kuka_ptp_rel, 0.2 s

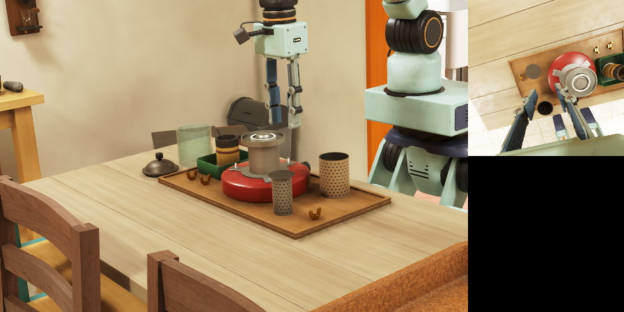R joints -5 28 8 86 -4 66 15, 551 102 193, -1 0 -100, -2 -100 0, 45. Torso joints 348. Base. Camera 1494 1187 547, -57 -77 -29, -79 61 -7

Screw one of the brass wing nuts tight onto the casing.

PTP_REL {A1 -3.87, A2 3.93, A3 0.28, A4 -3.14, A5 -0.86, A6 -0.44, A7 4.28}
GRIP(17.5)
